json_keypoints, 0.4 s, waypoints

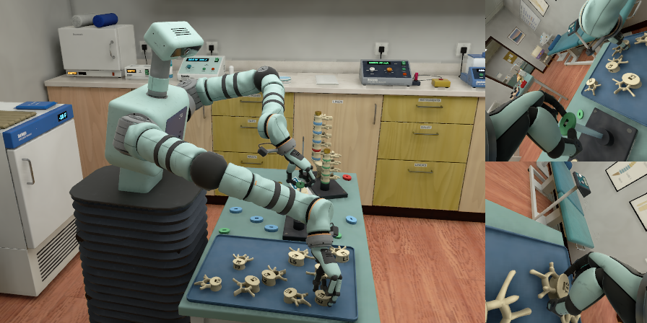R 645 -412 23, -21 -16 -97, 61 -79 -1, 30, tips 13 10 104, 13 68 105, 5 36 62. L 551 -85 158, 1 4 -100, -97 24 0, 15, tips 14 -20 91, 15 -57 91, 5 -38 53. Base. Camera 665 -1331 724, -21 91 -36, 97 22 -1
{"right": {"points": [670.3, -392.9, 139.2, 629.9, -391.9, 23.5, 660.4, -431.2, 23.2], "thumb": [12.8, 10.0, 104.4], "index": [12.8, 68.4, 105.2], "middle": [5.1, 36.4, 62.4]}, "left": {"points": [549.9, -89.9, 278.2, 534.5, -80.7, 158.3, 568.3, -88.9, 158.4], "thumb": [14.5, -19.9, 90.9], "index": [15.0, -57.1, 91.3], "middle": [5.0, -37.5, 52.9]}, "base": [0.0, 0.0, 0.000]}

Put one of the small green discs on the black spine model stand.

{"right": {"points": [670.3, -392.7, 139.2, 629.9, -392.0, 23.5, 660.3, -431.1, 23.3], "thumb": [12.9, 10.4, 104.5], "index": [12.8, 68.6, 105.7], "middle": [5.9, 36.4, 62.6]}, "left": {"points": [560.2, -45.6, 206.5, 540.1, -84.6, 94.3, 560.1, -89.4, 94.3], "thumb": [14.9, -29.1, 87.0], "index": [16.3, -47.7, 87.0], "middle": [5.0, -37.6, 52.9]}, "base": [-0.1, -0.2, 0.000]}
